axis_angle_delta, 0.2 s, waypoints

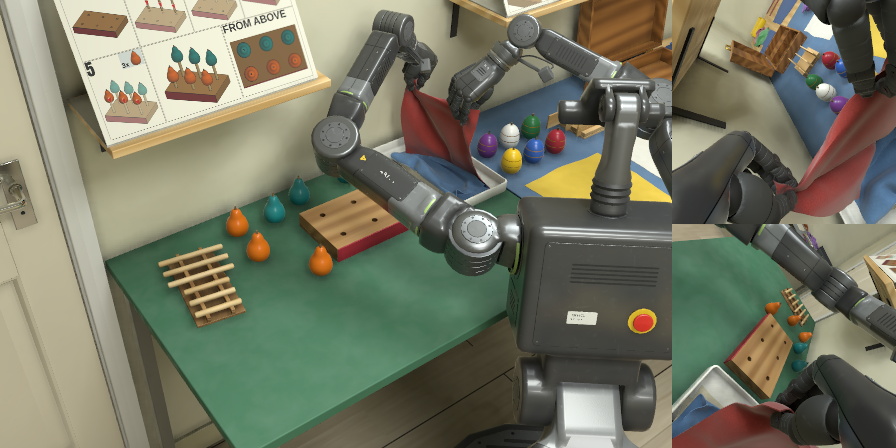R 498 221 213, 23 19 -96, -63 78 0, 0, tips 16 42 125, 21 53 126, 4 49 127, -12 47 122, -28 48 110. L 632 332 216, 26 18 -95, -63 78 -2, 0, tips 15 -40 123, 22 -53 126, 4 -51 125, -13 -47 122, -27 -49 109. Base. Camera -990 395 1083, 78 6 -62, 7 -100 0

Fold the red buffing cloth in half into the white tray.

right position: 0.1 -0.5 1.0; rotation: 0.32 0.94 -0.09 0.2; gripper: 0.1; thumb: 0.2 2.2 -0.9; index: -0.1 -1.4 -0.5; middle: 0.1 -0.8 -0.4; ring: 0.0 0.0 0.0; little: 0.0 0.1 0.0
left position: 0.5 -0.7 0.8; rotation: -0.99 -0.12 0.00 4.2; thumb: 0.2 -1.7 -0.7; index: -0.2 1.3 -0.5; middle: 0.0 0.4 -0.2; ring: 0.0 -0.1 0.0; little: 0.0 0.0 0.0
base: 0.0 0.0 0.0
